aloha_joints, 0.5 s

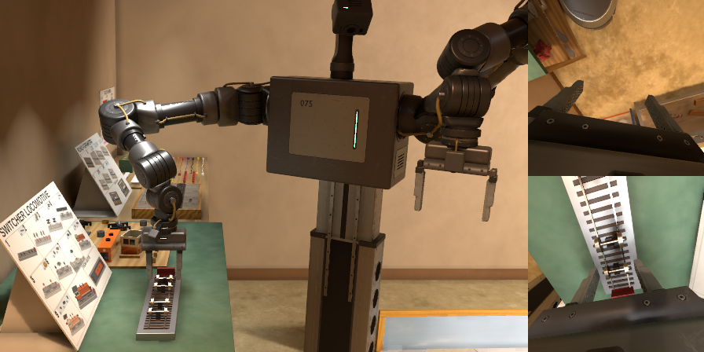R joints 80 51 -111 119 -67 -18 -58, 395 -328 48, 0 0 -100, 55 -84 -1, 62. L joints -31 139 31 121 -58 28 156, 440 366 349, 0 0 -100, 0 100 0, 110. Torso joints 814. Base. Camera 1477 489 605, -88 -44 -21, -45 89 4
[-0.545, 2.429, 0.541, 2.108, -1.012, 0.496, 2.718, 1.00, 1.402, 0.883, -1.932, 2.070, -1.176, -0.320, -1.008, 0.56, 0.814, 0.000, 0.000, 0.000]

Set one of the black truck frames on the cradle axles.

[-0.547, 2.430, 0.542, 2.112, -1.011, 0.493, 2.722, 1.00, 1.508, 1.084, -1.942, 2.229, -1.241, -0.278, -0.890, 0.64, 0.815, 0.000, 0.000, 0.000]
